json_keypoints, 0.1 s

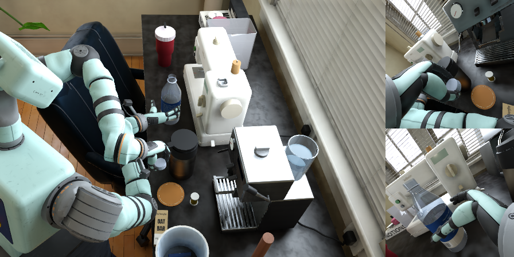R 600 -1 119, 91 37 -19, 38 -92 0, 81, tips 12 -11 103, 17 89 104, 4 90 105. L 362 -187 185, 11 -13 -99, -99 2 -12, 27, tips 13 -20 104, 17 -59 105, 3 -59 105. Camera -102 -584 1082, 54 35 -77, 62 -78 8
{"right": {"points": [491.1, -46.4, 141.8, 580.7, 45.1, 118.7, 619.2, -47.9, 118.9], "thumb": [12.4, -10.5, 102.8], "index": [17.4, 89.0, 103.6], "middle": [3.8, 89.8, 104.9]}, "left": {"points": [348.6, -171.7, 302.8, 338.9, -186.5, 181.8, 385.1, -187.5, 187.2], "thumb": [13.2, -19.9, 104.3], "index": [17.5, -59.2, 105.0], "middle": [3.4, -58.9, 105.0]}}

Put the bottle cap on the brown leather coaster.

{"right": {"points": [473.9, -31.1, 140.1, 573.3, 49.6, 116.9, 600.9, -47.1, 117.0], "thumb": [12.5, -10.4, 102.8], "index": [17.5, 89.5, 103.4], "middle": [3.8, 89.7, 104.9]}, "left": {"points": [357.9, -187.2, 262.0, 349.9, -195.6, 141.5, 381.1, -201.2, 144.1], "thumb": [13.6, -34.9, 100.3], "index": [17.3, -50.6, 103.1], "middle": [3.2, -53.4, 103.9]}}
